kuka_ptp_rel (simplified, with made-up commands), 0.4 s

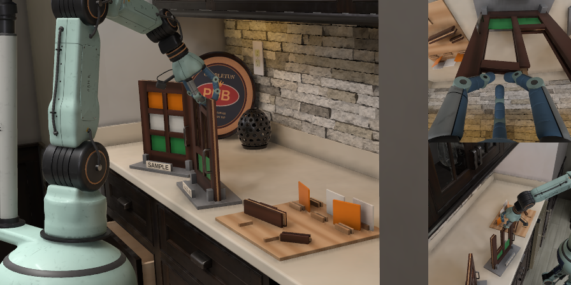R joints -12 -4 106 -29 54 1, 466 2 291, 40 -30 -87, 86 45 24, 19, tips 0 -18 146, 15 9 146, -15 9 146. Torso joints 283. Base. Camera -1045 -1320 615, 74 64 -22, 65 -76 -5

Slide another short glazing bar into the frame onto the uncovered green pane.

PTP_REL {A1 0.03, A2 0.72, A3 1.92, A4 -0.99, A5 -2.30, A6 1.62}
GRIP(20.5)
SET_index({index_x 1.3, index_y -0.3, index_z 0.5})
